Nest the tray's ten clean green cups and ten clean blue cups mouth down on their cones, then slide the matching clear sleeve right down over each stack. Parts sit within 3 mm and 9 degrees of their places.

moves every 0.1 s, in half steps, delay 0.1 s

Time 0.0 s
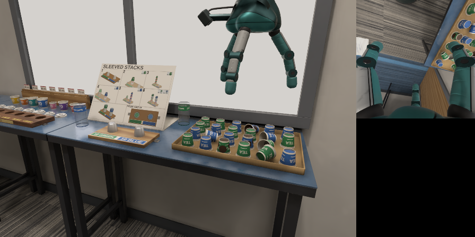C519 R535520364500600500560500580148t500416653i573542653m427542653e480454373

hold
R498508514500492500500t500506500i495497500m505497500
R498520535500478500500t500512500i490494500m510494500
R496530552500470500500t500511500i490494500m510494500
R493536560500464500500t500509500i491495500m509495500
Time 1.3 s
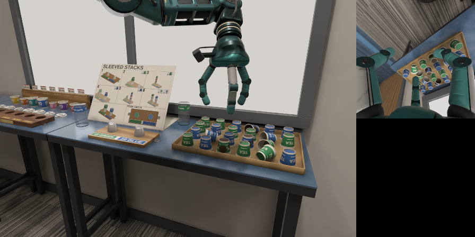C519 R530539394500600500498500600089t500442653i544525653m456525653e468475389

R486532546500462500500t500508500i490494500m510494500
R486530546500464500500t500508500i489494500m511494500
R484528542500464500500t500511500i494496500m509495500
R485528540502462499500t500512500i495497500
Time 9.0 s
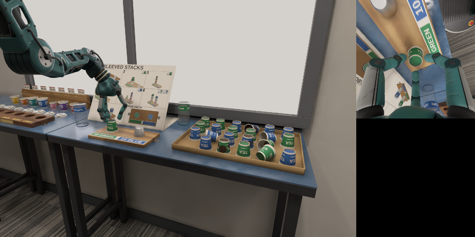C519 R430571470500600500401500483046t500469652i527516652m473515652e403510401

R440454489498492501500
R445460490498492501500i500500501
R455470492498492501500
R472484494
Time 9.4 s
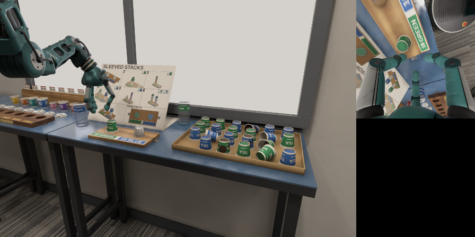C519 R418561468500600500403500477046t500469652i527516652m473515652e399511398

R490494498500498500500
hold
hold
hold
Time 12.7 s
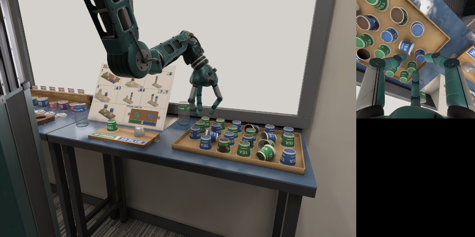C519 R525559448500600500406500533046t500469652i527516653m473515652e472512400

B550500500
B541500500
B532500500
B521500500
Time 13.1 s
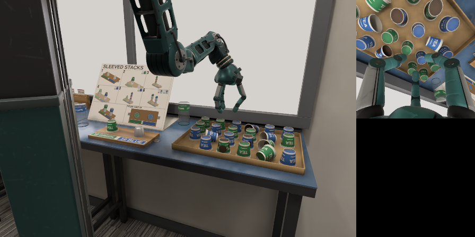C519 R546560456500600500406500533046t500469652i527516653m473515652e493512407

B510500500
hold
hold
hold
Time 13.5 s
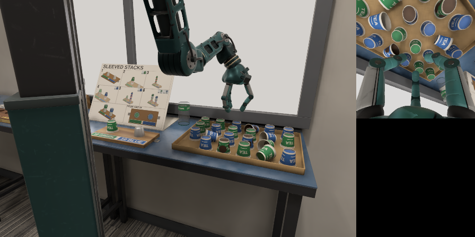C519 R552560458500600500406500533046t500469652i527516653m473515652e499512409

hold
hold
hold
hold
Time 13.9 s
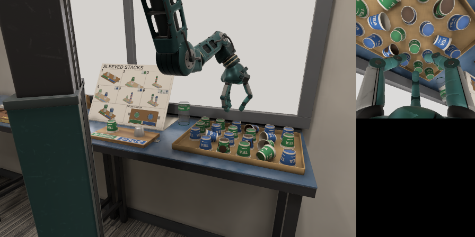C519 R551559457500600500406500533046t500469652i527516653m473515652e498512409

hold
R497502499
R500514500e500516500
R503532501e500532500
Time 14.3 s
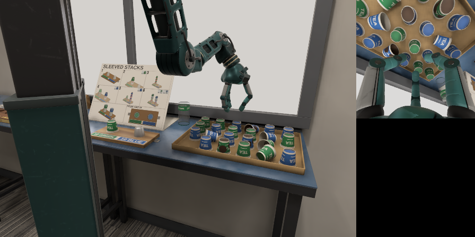C519 R551559457500600500406500533046t500469652i527516653m473515652e498512409

R502542499e500542500
R500540500e500542500
R500532500e500536500
R500516500
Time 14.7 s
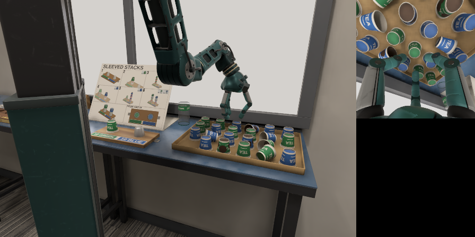C519 R551568457500600500406500533046t500469652i527516653m473515652e498520409

hold
hold
hold
hold
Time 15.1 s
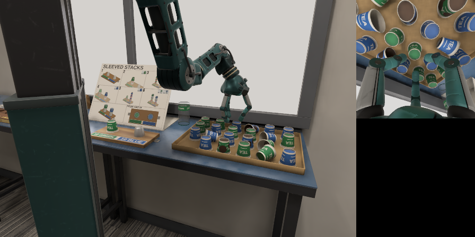C519 R551570457500600500406500533046t500469652i527516653m473515652e498522409

R503512496500502500500
R505522493
R503516494500502500500
hold
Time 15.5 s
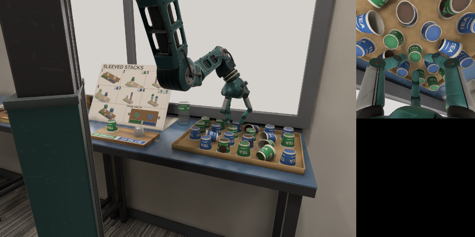C519 R552572457500600500406500534046t500469652i527516653m473515652e498522409

R500500500
hold
R500502500
R501514497
R503528496t500502500i498499500m501499501
R503530496t500503499i495497498m503498499
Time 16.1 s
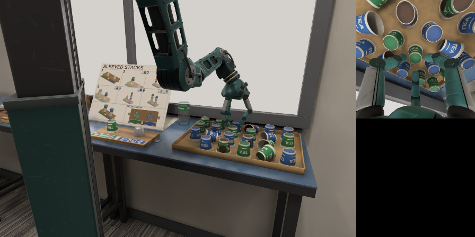C519 R552574456500600500406500534046t500469652i527516653m473515652e498522408

R501526497t500502500i497498499m501499500
R500516500t500505500i495497500m504498500
R500506500
R500502500t500504500m503498500
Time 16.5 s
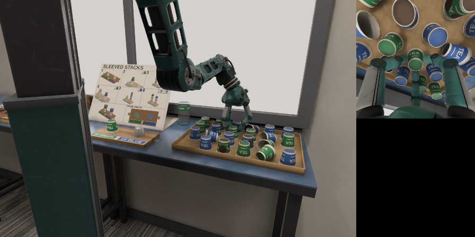C519 R552579456500600500406500535039t500472652i523513652m475514652e498522408

R500498500t500505500i497498500m504498500
R500478500t500501500i499499500m501500500
R496452500t500503499i494497498m505497498
R479432502500492500500t500505498i492495497m507496497
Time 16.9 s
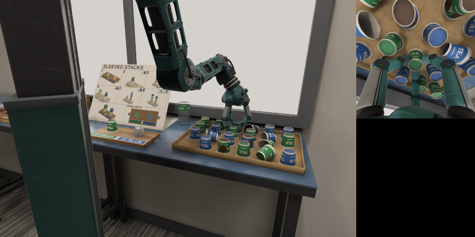C519 R553578456500600500406500535033t500476653i521512653m477513653e498522408

R455426505500484500500
R429450508498474501500t500506498m507496498
R411478511498466501500i493496497
R402494511498464501500
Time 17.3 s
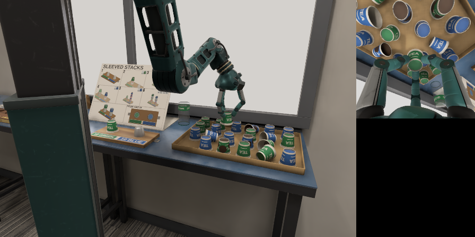C519 R544564457501600500403500524031t500476652i520511653m479512652e494524406

R403498512501464502500m507496497
R404500512501464502500
R406502511501462502500
R411502511499462503500
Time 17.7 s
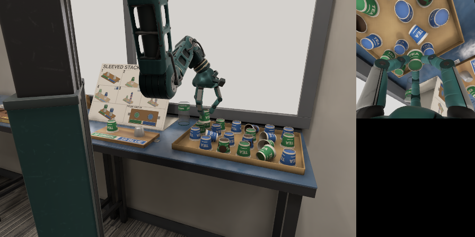C519 R522563460501600500400501497030t500477652i520511653m479512652e486526399

R411500511499464503500
R411498511500464500500
R412500512500464500500
R412500512501464502500
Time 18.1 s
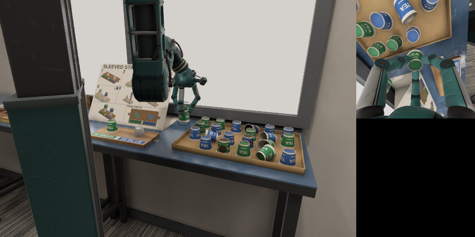C519 R503563462501600500405501469030t500477652i520511653m480512652e482527394

R413500511499464503500
R413500510499462503500
R413500511501462502500
R413498511501464502500
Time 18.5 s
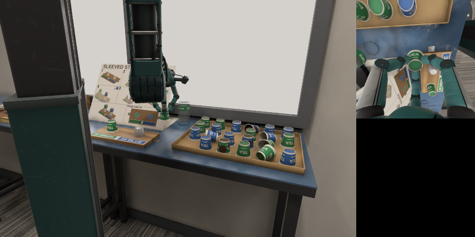C519 R484563464501600499417501444029t500477652i520511652m480512652e479527393

R411498511499464503500
R409500511499464503500
R409500511501464502500i493495497m505497498
R409498511501464502500t500504498i494496497m504498499
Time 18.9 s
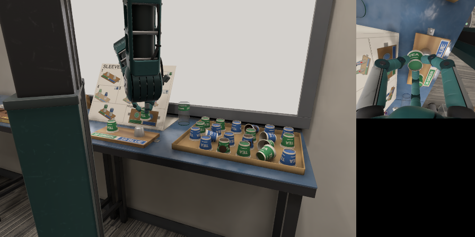C519 R464563466501600500436500423029t500477652i519511652m480512652e476527395

R408500510501464502500i493495497m505498498
R404500510501464502500t500505498i493495497
R406500511498466501500t500504498i494496497
R421502509498472501500t500505498i494495497
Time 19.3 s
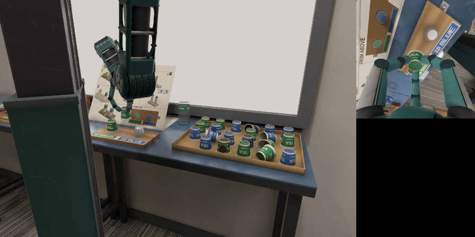C519 R444563469501600500459501409029t500477652i519511652m480512652e470525400

R441506508501478502500i494495497
R471504504501488502500
R493500499t500503499i496497498m503498499
Ri496497498
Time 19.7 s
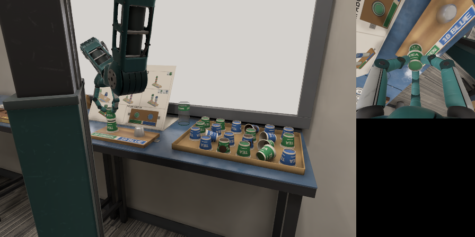C519 R431564470501600500474500403029t500477652i519511652m480512652e465524403

Ri496497498
R501504502i496497498
R501518502
R502534499
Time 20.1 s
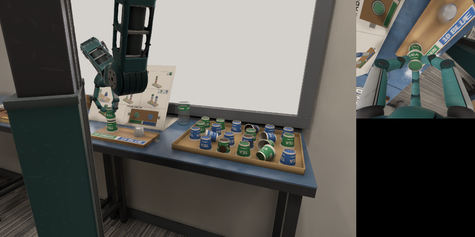C519 R431564470500600500474500403030t500477652i519511652m479512652e465524403

R502542499
R502542499
R500534500
R500524500t500502499i497497499m503499499
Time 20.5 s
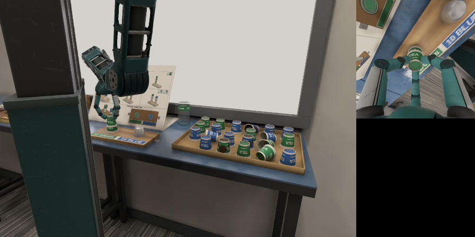C519 R431572470500600500474500403030t500477652i519511652m479512652e467524402

R500516500t500501500i499499500m501499500
Rt500499500i501500500m501500500
Rt500499500i501501500m499500500
Rt500498500i502501500
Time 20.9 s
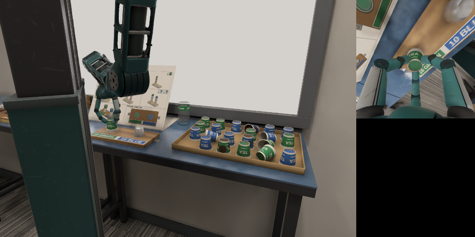C519 R431575470500600500474500403032t500476652i520511652m478513653e467524402

Rt500498500i502501500m498501500
Rt500495500i506503500m496503500
Rt500495500
hold
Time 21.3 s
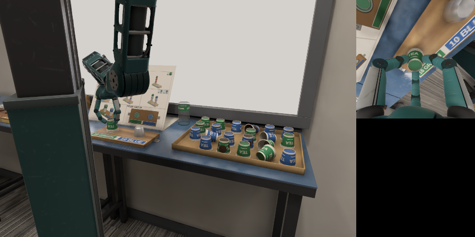C519 R431575470500600500474500403038t500473652i522513652m476514653e467524402

R500500500i502501500
R500486500i501501500
R502464499
R521452496500504500500
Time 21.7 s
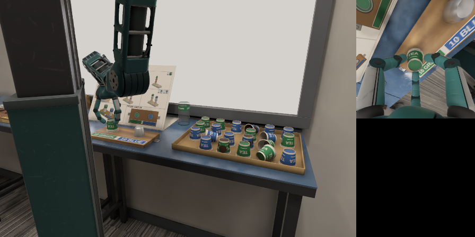C519 R431575470500600500474500403045t500469652i526515652m473516653e467524402

R551458489500512500500
R580474485500520500500
R598492480499526498500
R609504479499530498500
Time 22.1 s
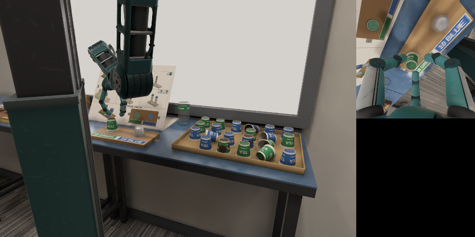C519 R441566468500600500466500406046t500469652i527516652m473516653e471525399

R611510478500530500500
R609510479500530500500
R609510479499532498500
R609510479499534498500
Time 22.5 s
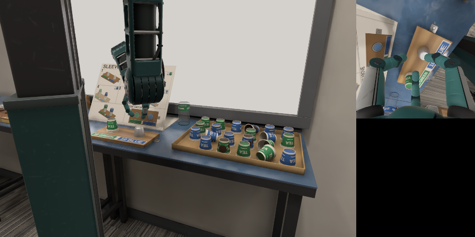C519 R464567464499600500446500416046t500469652i527516652m473516653e479527390

R609510479501534497500
R609508479501534497500
R609508479499536498500
R607510480499536498500
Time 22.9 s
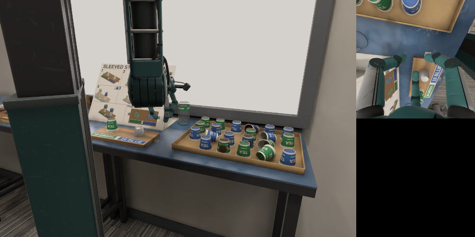C519 R488569459500600500426500432046t500469652i527516652m473516653e481528384

R605512481501534497500
R591512484501528497500
R569510489501522497500
R542508494499514498500
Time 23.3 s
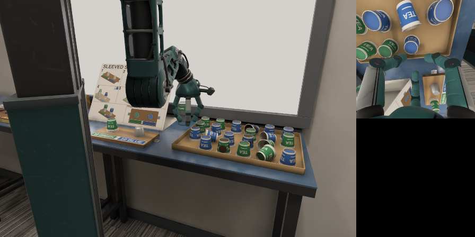C519 R510572455499600500412499452046t500469652i527516652m473516653e481528383

R517504498
hold
hold
hold
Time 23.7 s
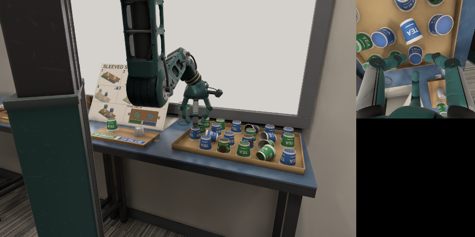C519 R516573454500600499409500458046t500469652i527516652m473516653e482528385

R500502500
R500514500
R498528501t500502500i498499500m502499500
R497530499t500503500i496498499m505497499
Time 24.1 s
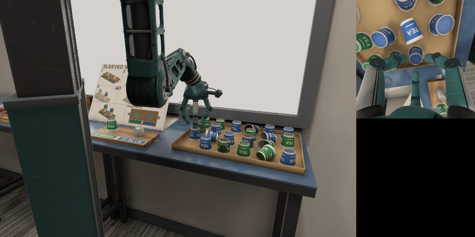C519 R516574454500600500409500458046t500469652i527516652m473516653e482528384

R499526498t500501500i498499500m502499500
R500516500t500504500i496498500m504497500
R500508500t500504500m504498500
Rt500504500i496498500
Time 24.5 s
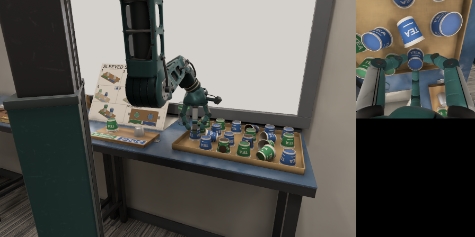C519 R515579454500600499409500458040t500472652i524514652m476514652e481528384

R497498499t500504500i496498500m504498500
R489480501502498499500t500501500i499500500m501499500
R476460501500494500500t500504499i495497498m505497498
R445452504500488500500t500505498i493496497m507496497
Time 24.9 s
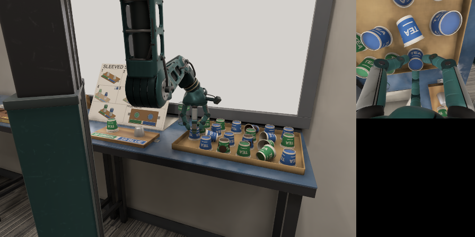C519 R515578454500600500409500457033t500475653i522513653m479512653e481528383

R415456506500482500500t500506498i492495497m508495497
R397468506500478500500t500506498i493496497
R393478506499478503500
R391482507499476503500
